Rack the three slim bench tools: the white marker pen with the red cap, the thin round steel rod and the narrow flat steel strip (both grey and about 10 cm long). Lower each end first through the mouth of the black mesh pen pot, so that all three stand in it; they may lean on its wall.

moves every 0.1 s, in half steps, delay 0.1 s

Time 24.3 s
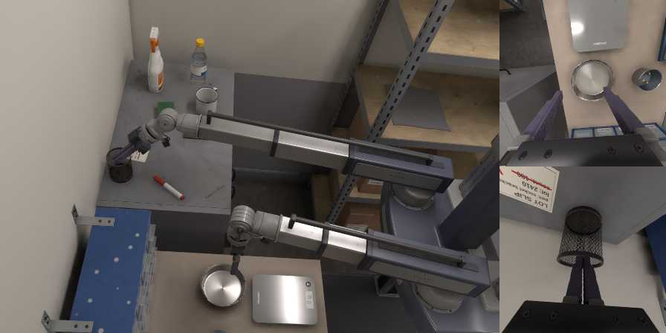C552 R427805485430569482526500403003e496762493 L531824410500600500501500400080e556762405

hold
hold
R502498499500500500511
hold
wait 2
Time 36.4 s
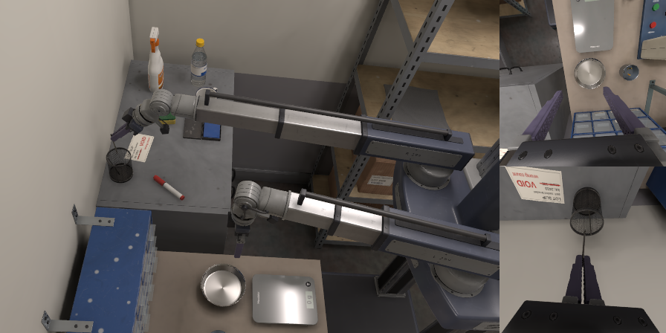C552 R427781489436577505490499400003e492733483 L531795410500600500501500400080e556733405

hold
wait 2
R502498499
hold
R502506499e499508498 L502506499e500508500
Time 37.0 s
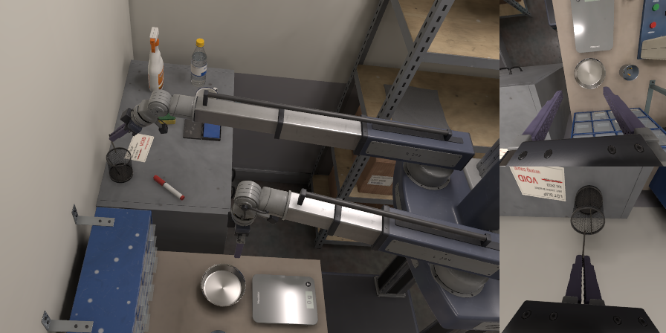C552 R427781489436577506491500400003e492733483 L531795410500600500501500400080e556733405

R502518499e500522500 L502520499e500522500
R502534499e497536500 L502536499e500536500
R502548499e496544501 L500548500e500544500
R502558499e490546500 L501558502e500546500
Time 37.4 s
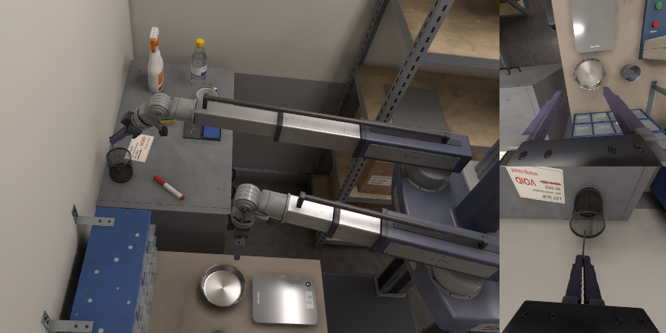C552 R427787488436577506491500400003e492740482 L531801410500600500501500400080e556740405

R500554500e493544500 L503556500e500544500
R501548502e497544500 L502554499e500544500
R503550500e498544501 L502556499e500544500
R502548499e500544500 L502554499e500544500
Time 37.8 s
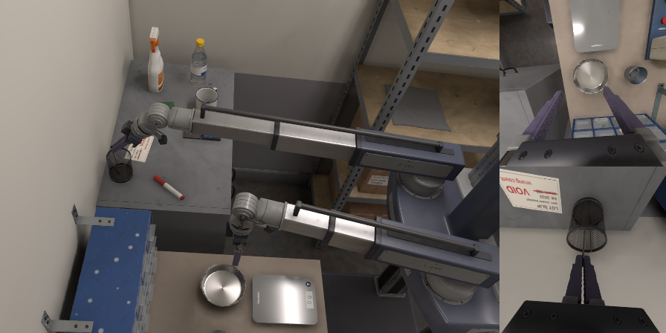C552 R427797489437578506491500400003e491750483 L531811410500600500501500400080e556750405

R502546499e500544500 L503554500e500544500
R502540499e504544499 L502546499e500544500
R503526500e507536500 L502532499e500536500
hold
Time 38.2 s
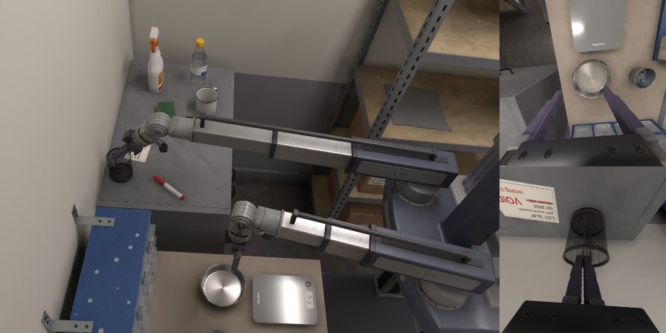C552 R426807488436577506491500400003e492759483 L531821410500600500501500400080e556759405

hold
R502498499
hold
hold
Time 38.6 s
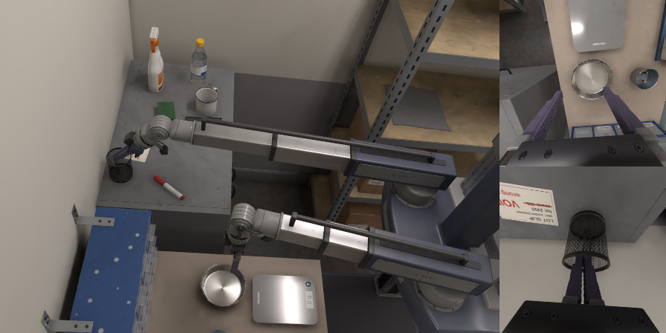C552 R427807489436577506491500400003e492759483 L531822410500600500501500400080e556759405

R502498499500500500511 L487498492500500507500
R502492499500500503500 L468498484500502517500
R507472500501500519500 L451494474500502524500
R514448499506498532500 L441490466501502529500
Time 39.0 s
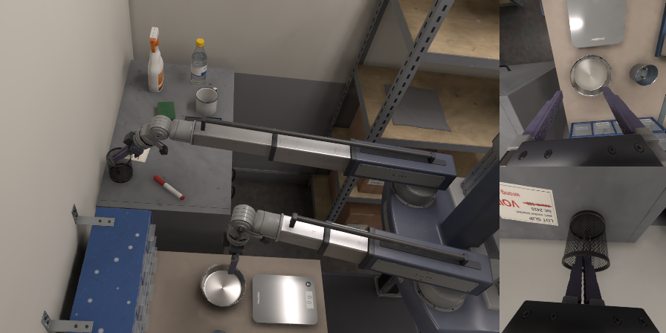C552 R427805488432573506491500400003e494759482 L525822407490599500500500400080e556759402

R532438494525486534500 L436484463501502532500
R546444489546474526500 L437480462500502534500
R552462487561468512500 L438476463500502534500
R552480487569466499500 L440474465500502534500
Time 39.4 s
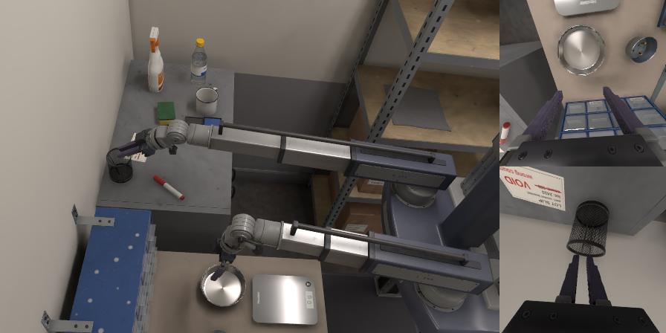C552 R434796487420558511503523403014e511759477 L512819400470595501498501400080e557759395

R552490487569466492500 L441470464499502533500
R554492485569468489500 L444466464499502533500
R554494485569468486500 L448462466499502533500
R551494485567470483530 L456464470500500527500
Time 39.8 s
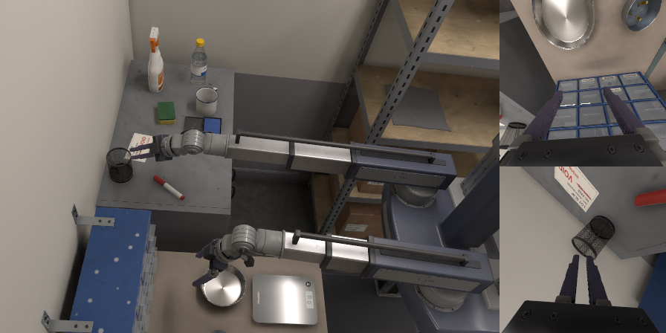C552 R446794483420555522530570435014e522759469 L498812392446584502496501400080e558759389

R550494483567470483500 L468470476500500520500
R551494485567468480500 L478478484499500516500
R551494482566468479500 L489484491
R551494482568470478500 L495492496499500506500
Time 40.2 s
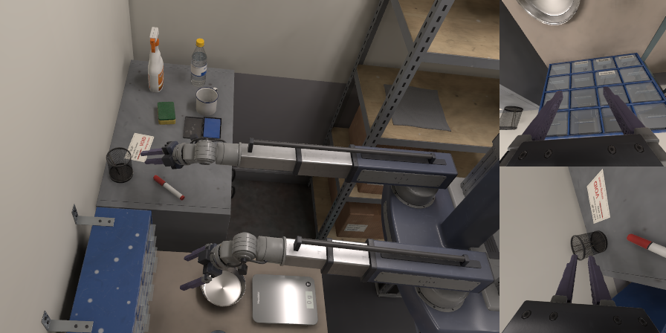C552 R457793480422554530552584484035e531759461 L493807388436577502496500400080e558759386

R550494481567470476500
R550494481566470474500
R550494481563470471500
R549494479563472471500
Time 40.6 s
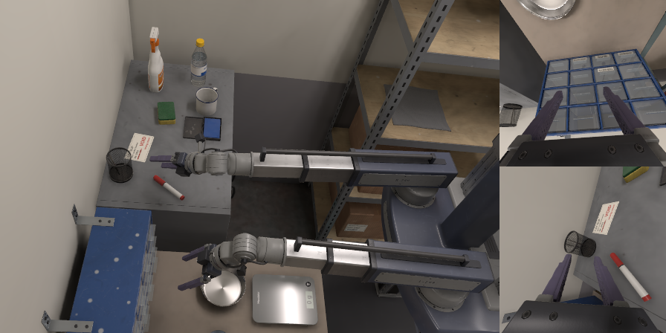C552 R467792475425553539565567535044e539759453 L493807388436577502496500400080e558759386

R549494479564472468500
R548494477561472468500
R545496480555474467500
R541496482549476469500
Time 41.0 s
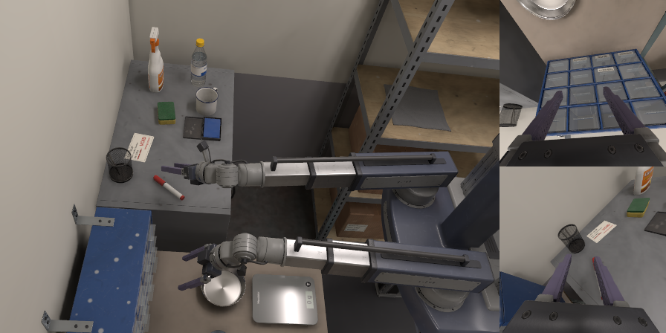C552 R476792471428552546566532568044e547759445 L493807388436577502496500400080e558759386

R531496488538482477500
R522496489525488484500
R512498493516494491500
R506498498508496494500
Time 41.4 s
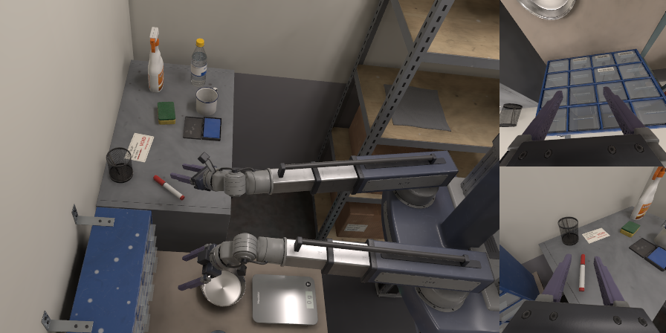C552 R482791468431551551560502580044e550759441 L493807388436577502496500400080e558759386

hold
R502496499500500500500
R502496499
hold
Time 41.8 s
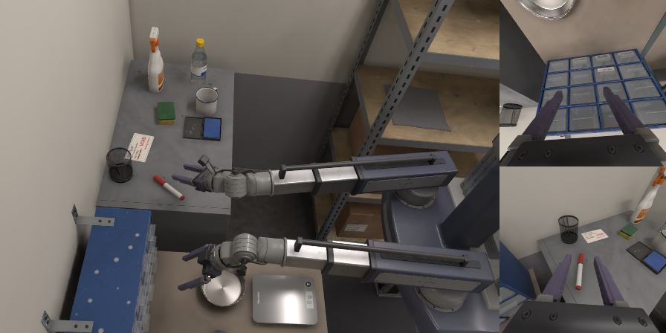C552 R482791468431551551560500580044e550759441 L493807388435576502496500400080e558759386

hold
hold
hold
L503496500
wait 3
R500502500 L500500500
